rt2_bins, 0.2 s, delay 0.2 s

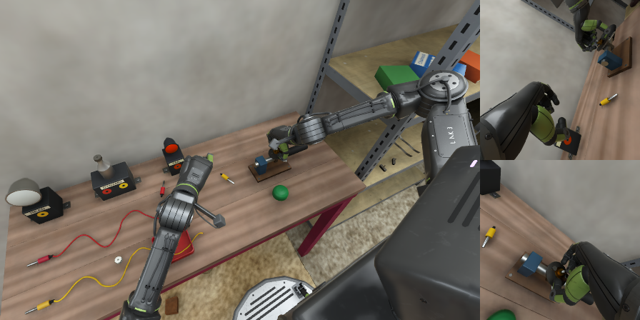R 500 -184 85, 0 0 -100, 100 -8 0, 19, tips 17 23 106, 17 70 108, 6 44 75, -10 40 66, -21 39 60. L 530 87 128, 61 -17 -77, -43 75 -51, 16, tips 17 -25 107, 17 -69 108, 6 -43 75, -10 -40 66, -21 -39 59. Base. Camera 108 217 737, 51 -33 -79, -51 -86 2

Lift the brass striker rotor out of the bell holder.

0 128 128 128 128 128 128 224 128 128 128 128 126 128 128 128 128 128 128 128 128 128 128 128 128 128 128 128 128 212 128 128 128 128 128 128 128 128 128 128 128 128 128 128 128 128 128 128
